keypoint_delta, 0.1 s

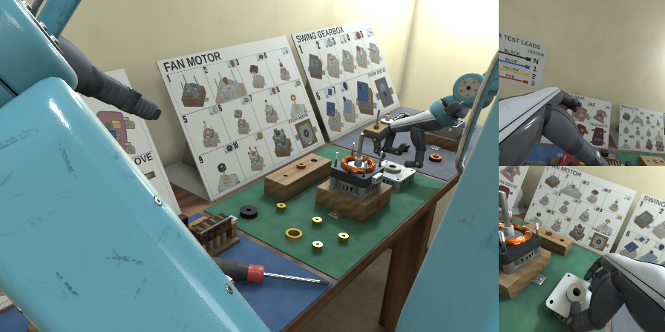R 332 448 950, -26 93 -27, -72 0 70, 30, tips 16 16 107, 16 78 107, 6 44 74. L -130 112 371, 33 50 80, 89 13 -44, 96, tips 15 12 123, 21 -106 124, 4 -106 125. Base. Camera 484, 1 43 90, 100 -2 0

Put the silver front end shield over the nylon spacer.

R496511496t500500500i499500500m500500500 B500500500
